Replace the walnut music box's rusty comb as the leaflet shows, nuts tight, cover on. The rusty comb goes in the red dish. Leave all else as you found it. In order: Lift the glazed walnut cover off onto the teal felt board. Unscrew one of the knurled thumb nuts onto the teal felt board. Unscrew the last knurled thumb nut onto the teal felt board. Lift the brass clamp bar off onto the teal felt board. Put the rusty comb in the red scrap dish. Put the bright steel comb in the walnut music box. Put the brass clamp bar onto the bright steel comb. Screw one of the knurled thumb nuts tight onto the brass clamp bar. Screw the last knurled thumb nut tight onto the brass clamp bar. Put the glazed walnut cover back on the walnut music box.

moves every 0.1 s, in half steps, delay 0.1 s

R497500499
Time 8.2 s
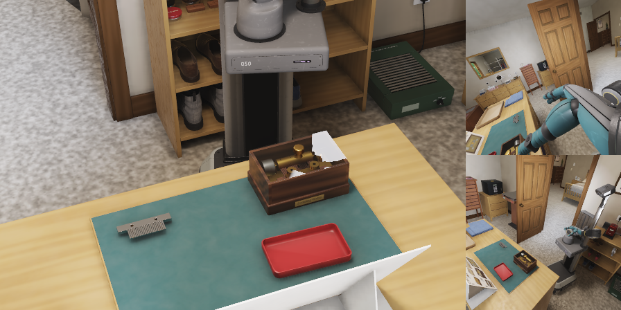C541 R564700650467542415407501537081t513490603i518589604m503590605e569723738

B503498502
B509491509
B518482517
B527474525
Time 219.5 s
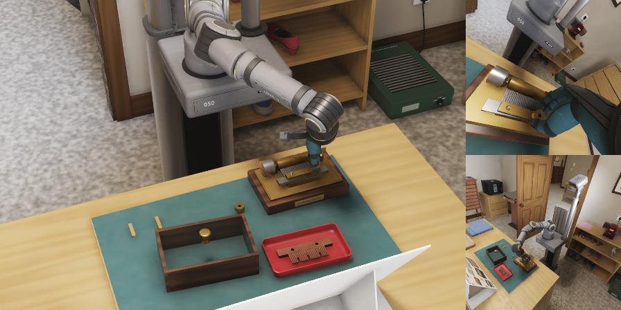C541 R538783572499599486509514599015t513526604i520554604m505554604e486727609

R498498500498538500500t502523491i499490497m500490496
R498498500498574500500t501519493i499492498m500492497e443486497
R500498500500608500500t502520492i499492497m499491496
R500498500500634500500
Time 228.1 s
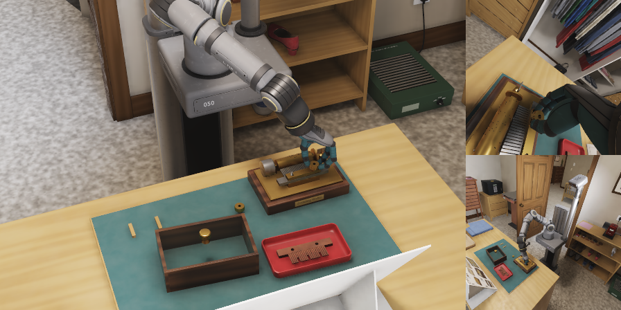C541 R538783573486599501599514491016t513524604i520552605m505554605e463707618

R496500497500618498500t499505498m500498499
R496500497498610498500t500504499
R496498497498602498500t500506498i500497499m500497499
R496498497498598498500t501510497i499495498m500494498
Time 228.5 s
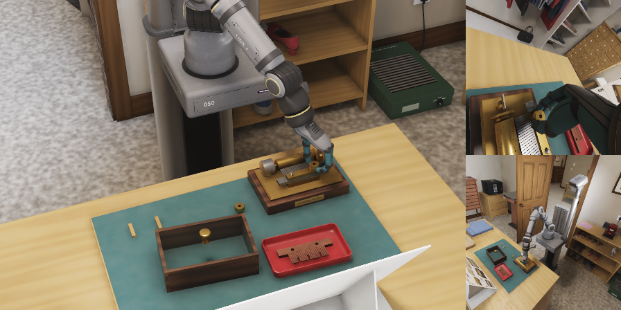C541 R538783573490599510569514429016t512525604i520552605m505555605e478690632

R496496497498596498500t502517494i498491497m500491497
R496496497498598498500t502520493i498490497m500489496
R496496497498602500500t503521492i498489497e574494539
R496496497498606500500
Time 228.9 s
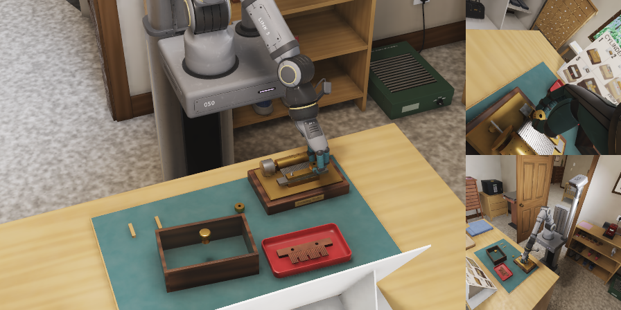C541 R538783573496599513532513406014t512527603i520552605m506555605e489686639

R494498499498614502500t502518493i498490497
R494498499498622502500t501515495i498492497m499492497
R494498499498632502500t501511497i498494498m499493498
R494498501498640502500t500508498i499496499m499495499
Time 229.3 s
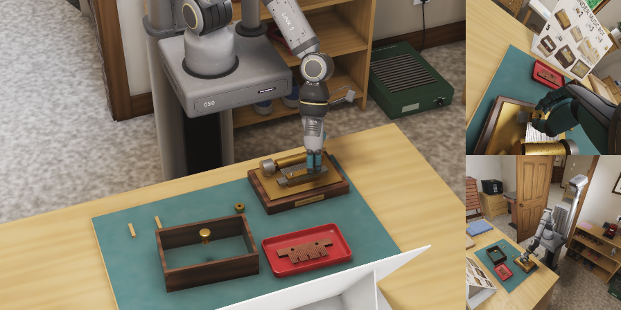C541 R538783572504599513472513405014t513526604i521552605m506555605e499688642

R494498501498646502500t500506498i499497499m500497499
R496498502500650500500t499505498i499498499m500498499
R497500504500654500500t499503499i499499499m500499499
R499500504500654500500
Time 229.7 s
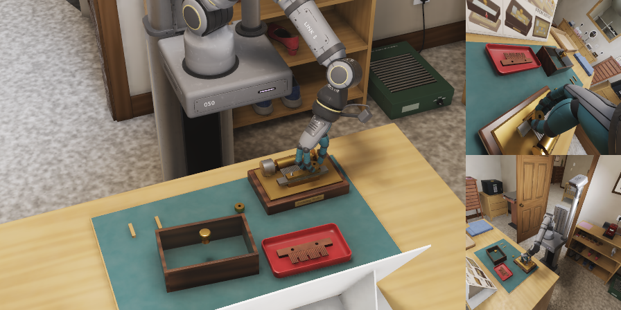C541 R538783572512599506413513453016t512524604i520552605m505555605e509695639

R499500506500640502500t501508498i499497499m500497499
R501498504500618502500t503514496i499494499m500493498
R501498504502582502500t504520493i499490497m500490496
R500498502502548500500t503513496i499493498m500494498
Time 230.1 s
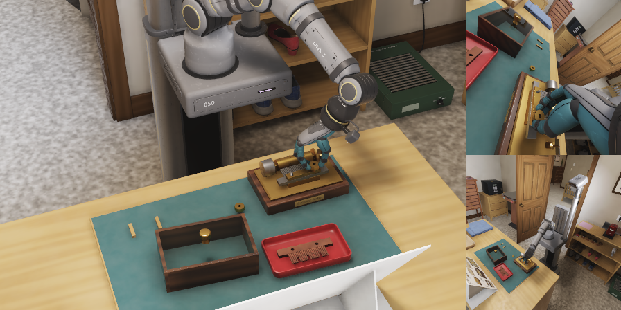C541 R538783572512599496404513523015t511526604i520552605m506554605e515707631

Rt501505499i499497499m500497499
Rt500499500i499501500m499500500
Rt500498500i499501500m500501500
Rt500498500i499502500m500502500
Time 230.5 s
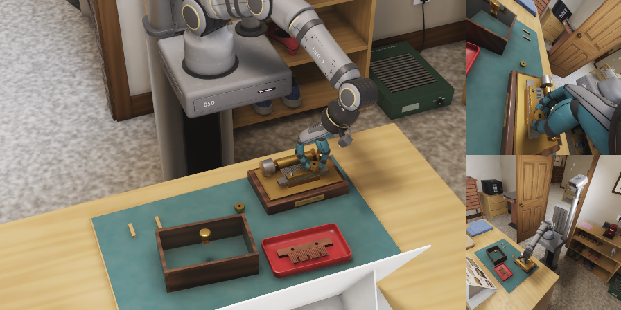C541 R538783572511599495408512537017t511525604i520553605m506555605e515711629

Rt500498500i500502500m500503500
Rt500496500i500503500m500504500
Ri500503500m500503500
Ri500503499
Ri500503500
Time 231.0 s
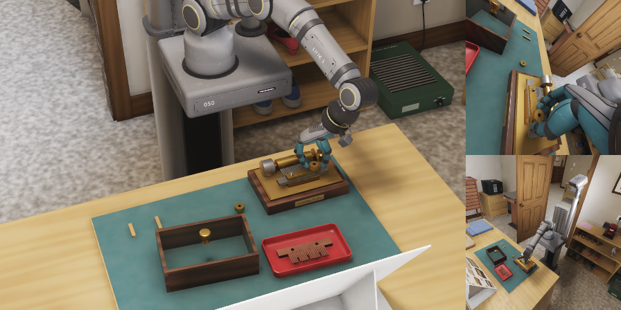C541 R538783572512599495408513537026t511520604i520558605m506560605e515711629

Rt501499500i500502500
R498498500500486500500
R498498500500462500500t501499501
R498496498500428500500t501499501
R498494498500394500500e481436539
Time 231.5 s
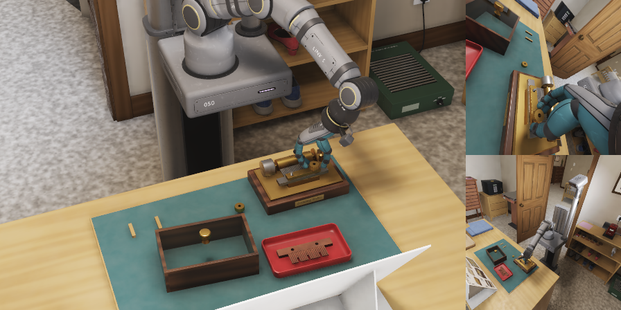C541 R538783572512599496406513531027t512520604i520560605m506560605e515710630

R498494498500368500500
R500496500500352500500
R500498500500346500500
R500498502500344500500
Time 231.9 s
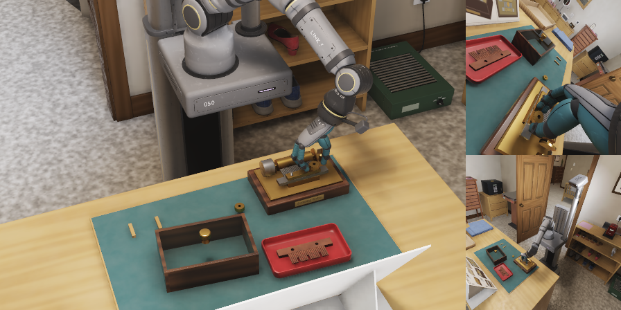C541 R538782572512599504405513471028t512519605i520560605m506560605e512699636

R500498502500346500500
R500498502498346500500
R502498502498344500500
R502498502500344500500
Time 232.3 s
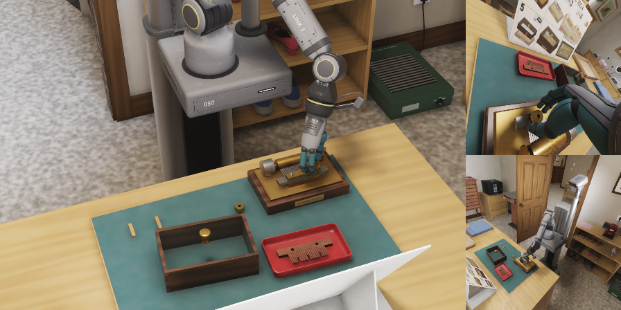C541 R538782572505599512458513410028t512519605i520560605m506560605e503689642

R500500500500346500500
R498500498500350498500
R498498496498350496500e357536420
R499494494499350494500
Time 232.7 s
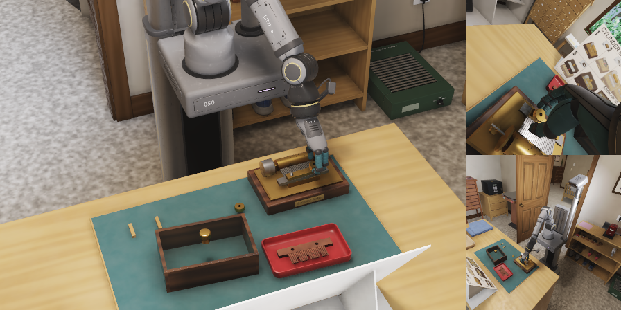C541 R538784574491599513547515413028t512519605i520560605m506560605e485687636

R501488492499348492500
R501484492501346492500
R499484492501346492500
R497490492503346494500
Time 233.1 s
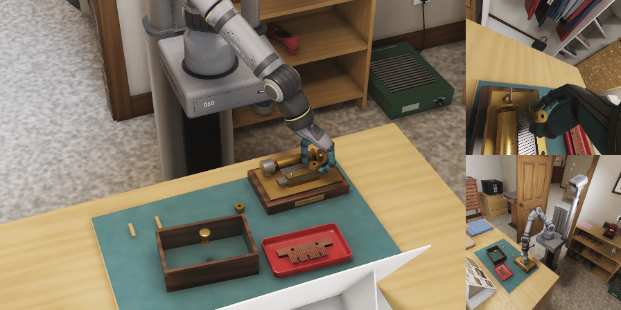C541 R538784573485599504593516466028t512519605i520560605m506560605e468698624

R496496497503346496500
R496502499504344498500
R496504501504344498500
R496506501504344499500
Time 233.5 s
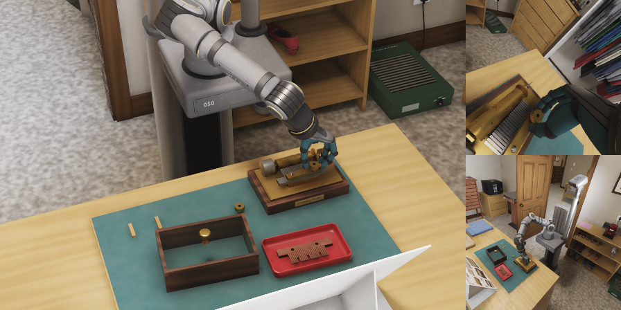C541 R538782572489599491583514555028t512519605i520560605m506560605e470719611

R496504502504358499500t500506500i500495500m500495500
R497502504504380501500
R499500504504414501500i500495500m500495500
R498498502502448502500t501504498i499498499m500499499
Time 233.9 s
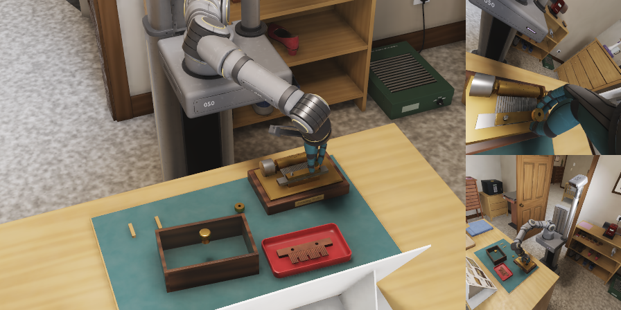C541 R538783572497599487530513594022t512523605i520557606m506557605e481725609

Rt502513496i499494498m499495498
Rt502517494i499492497m499493497
Rt502523491i499489497m499490496
Rt503528487i498485495m500487494
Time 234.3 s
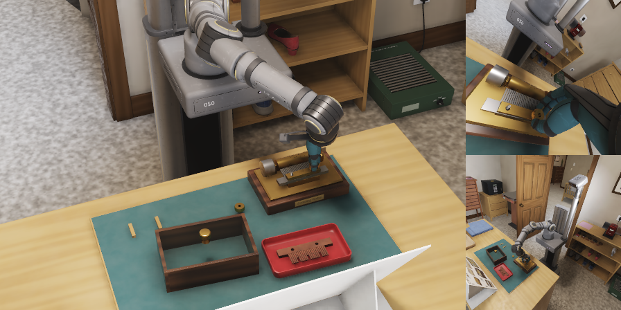C541 R538783572499599488509512599016t513526604i520555605m505554605e487727609

Rt502527487i498486495
R498498502500514502500t502527488i498485495m500487494
R498498502500536502500t501524490i498487496m499488495e471500496
R498498502500570502500t501521491i498489496m499490496
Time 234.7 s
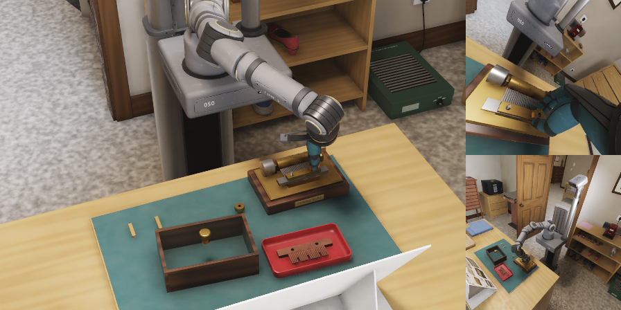C541 R538783572499599488510512599014t513527604i520554605m506554604e487727609

R498498500500606500500t501517494i498492498m500493498
R500498500500632500500t502512496i499495498m500495498
R500498500500646498500t503509498i499497499m500496499
R500498500500652498500t504506499i499498500m500497499
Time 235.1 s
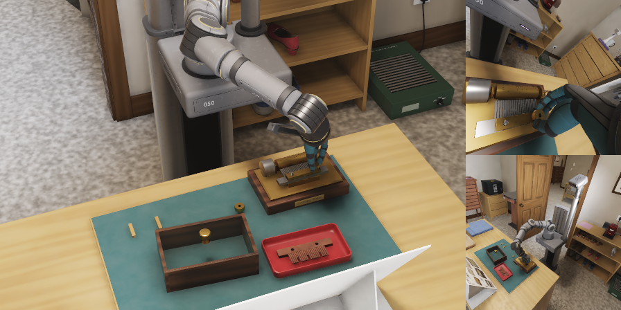C541 R538783572492599489553513584014t510527604i520553605m505554605e476724609

R500498500500652498500t504505499
R500498498500650498500t505507499
R498500498500644498500t505506499
R498500500500636498500t506505499m500499500
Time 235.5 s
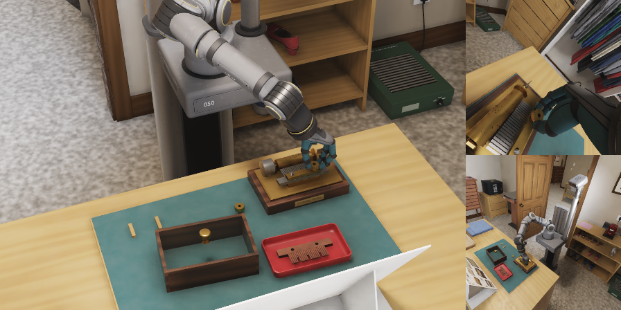C541 R538783572486599499598514510016t509525604i520554605m506554605e464707618

R496500501498626498500t505504499i499499499
R496500501498618498500t505503499
R496498499498610498500m500499500
R496496497498604498500t502506499i500498500m499496499
